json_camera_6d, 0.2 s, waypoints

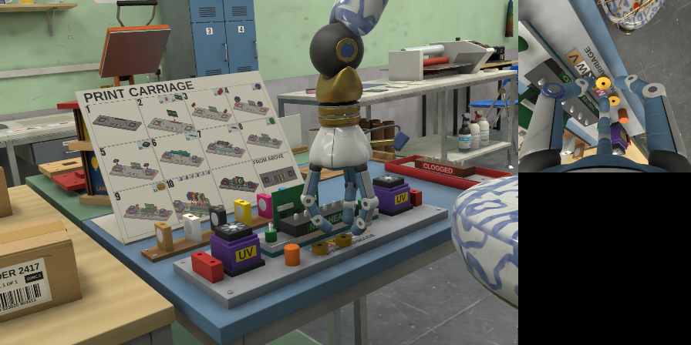R 127 74 756, 8 97 24, -41 25 -88, 35, tips 0 -25 146, 22 13 147, -22 12 147. Base. Camera 304, -8 -97 -24
{"arm": {"position": [0.127, 0.074, 0.756], "rotation": [0.910, 0.027, -0.415, -0.408, 0.253, -0.878], "gripper": 0.035, "thumb": [0.000, -0.025, 0.146], "index": [0.022, 0.013, 0.147], "middle": [-0.022, 0.012, 0.147]}, "base": [0.000, 0.000, 0.000]}

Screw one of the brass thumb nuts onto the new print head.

{"arm": {"position": [0.127, 0.076, 0.757], "rotation": [0.909, 0.030, -0.415, -0.409, 0.251, -0.877], "gripper": 0.035, "thumb": [0.000, -0.025, 0.146], "index": [0.022, 0.013, 0.147], "middle": [-0.022, 0.012, 0.146]}, "base": [0.001, 0.000, 0.001]}
